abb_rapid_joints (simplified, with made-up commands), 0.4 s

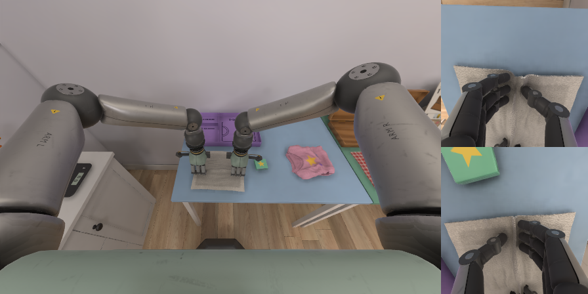R joints 100 15 -128 98 -53 6 -5, 492 -83 800, -2 1 -100, -100 7 2, 19, tips 0 -22 144, 23 15 146, 0 15 146, -23 14 146. L joints 92 21 -117 95 -64 1 -19, 502 98 800, -2 0 -100, 100 -6 -2, 18, tips 0 21 145, 23 -16 146, 0 -14 147, -23 -16 146. Torso joints 723. Base. Head 0 52. Camera 130 0 1443, 62 0 -79, 0 -100 0
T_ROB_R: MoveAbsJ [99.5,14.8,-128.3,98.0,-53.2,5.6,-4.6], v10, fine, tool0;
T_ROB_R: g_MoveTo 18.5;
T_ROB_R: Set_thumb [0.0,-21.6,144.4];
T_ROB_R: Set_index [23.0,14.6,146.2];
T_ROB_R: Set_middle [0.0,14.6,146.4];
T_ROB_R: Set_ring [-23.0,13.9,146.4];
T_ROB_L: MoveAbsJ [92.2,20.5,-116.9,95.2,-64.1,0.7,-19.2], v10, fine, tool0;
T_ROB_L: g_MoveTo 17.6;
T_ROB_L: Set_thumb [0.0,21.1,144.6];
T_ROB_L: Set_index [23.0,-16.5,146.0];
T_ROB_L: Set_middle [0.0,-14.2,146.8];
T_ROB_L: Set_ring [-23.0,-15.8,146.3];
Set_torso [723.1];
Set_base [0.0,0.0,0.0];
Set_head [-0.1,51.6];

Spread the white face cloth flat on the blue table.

T_ROB_R: MoveAbsJ [99.2,14.6,-128.5,97.6,-53.0,5.6,-4.8], v10, fine, tool0;
T_ROB_R: g_MoveTo 6.9;
T_ROB_R: Set_thumb [0.0,-16.2,144.4];
T_ROB_R: Set_index [23.0,8.5,146.2];
T_ROB_R: Set_middle [0.0,7.1,146.4];
T_ROB_R: Set_ring [-23.0,6.4,146.4];
T_ROB_L: MoveAbsJ [91.9,20.5,-117.0,94.9,-64.0,0.7,-19.5], v10, fine, tool0;
T_ROB_L: g_MoveTo 3.8;
T_ROB_L: Set_thumb [0.0,13.5,145.2];
T_ROB_L: Set_index [23.0,-9.6,146.8];
T_ROB_L: Set_middle [0.0,-6.1,147.1];
T_ROB_L: Set_ring [-23.0,-7.9,147.0];
Set_base [0.0,-0.3,0.0];
